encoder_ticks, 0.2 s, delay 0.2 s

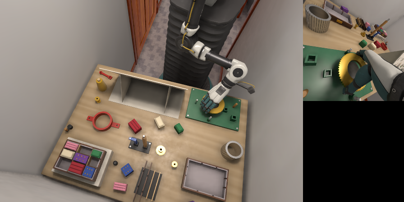R joints -7 10 99 -27 -101 100, 292 -396 56, -1 -1 -100, -23 -97 1, 96, tips 15 -16 120, 21 113 119, 4 110 124, -13 108 121, -28 105 102. Torso joints 447. Base. Camera 261 -930 953, -26 36 -90, 82 58 -1
1967,2165,3178,1742,900,3190,96,15,-16,120,21,113,119,4,110,124,-13,108,121,-28,105,102,447,0,0,2048

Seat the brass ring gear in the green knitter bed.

1963,2164,3168,1741,918,3201,96,10,-6,122,20,101,123,4,101,125,-11,101,123,-28,105,102,447,0,0,2048
